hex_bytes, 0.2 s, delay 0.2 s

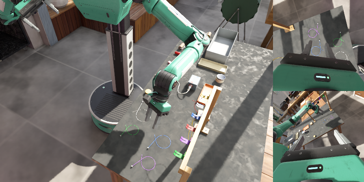R -400 427 831, 77 47 -43, -61 35 -71, 110. L 69 740 499, -25 90 -35, -55 17 82, 46. Camera 945, 0 73 68, 100 0 0

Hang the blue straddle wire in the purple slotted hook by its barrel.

8008008008008008000007448919FA84195571C957
